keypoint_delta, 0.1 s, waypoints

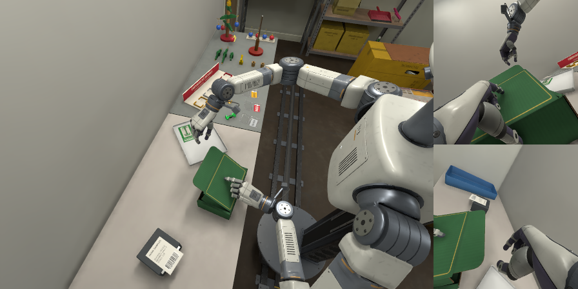R -47 683 519, -4 99 -15, -77 -13 -62, 13, tips 15 27 124, 15 67 125, 6 43 74, -10 40 66, -21 39 60. L 91 815 365, -59 67 44, 63 73 -27, 69, tips 15 10 124, 15 -104 124, 7 -43 74, -10 -40 66, -21 -39 60. Base. Camera 909, 2 81 59, 100 -2 0

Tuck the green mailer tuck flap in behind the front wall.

R507487453456499537456495524t499500500i501500500m501500499r500500500l500500500 L500500499497497501503503499t500500500i499503500m500500499r500500499l500500500 B500500500
